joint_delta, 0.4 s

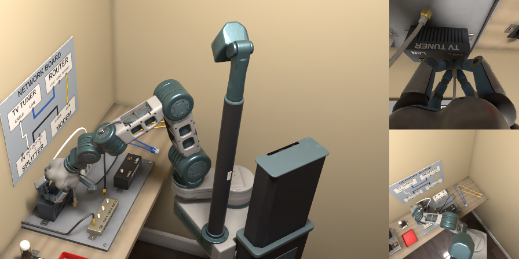R joints -65 -19 8 116 23 24 -22, 302 576 116, 41 41 -81, -9 91 42, 12, tips 0 -15 157, 16 0 157, 0 16 157, -14 0 155. Torso joints 551. Base. Camera -910 912 1312, 64 -47 -61, -55 -83 7

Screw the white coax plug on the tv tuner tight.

R364566704230806691672488t500515492i477500486m500479488r519500488 B500500500
